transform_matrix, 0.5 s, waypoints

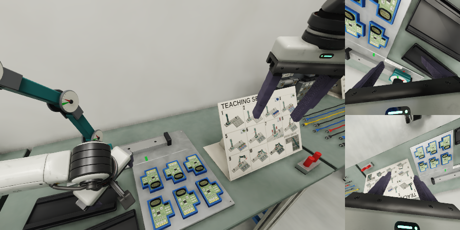R 382 -343 330, 19 -8 -98, 40 92 0, 78. L 473 86 80, 44 6 -89, -64 72 -27, 128. Base. Head -15 34. Camera 156 -23 526, 81 -21 -55, -26 -97 0
right matrix: -0.899 0.398 0.186 0.382 0.390 0.918 -0.080 -0.343 -0.202 0.001 -0.979 0.330; gripper: 0.078
left matrix: -0.629 -0.638 0.444 0.473 -0.690 0.721 0.061 0.086 -0.359 -0.268 -0.894 0.080; gripper: 0.128
base: 0.000 0.000 0.000
head: -0.259 0.586

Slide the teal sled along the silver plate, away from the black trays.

left matrix: -0.714 -0.197 0.671 0.539 -0.189 0.978 0.087 0.142 -0.674 -0.065 -0.736 0.089
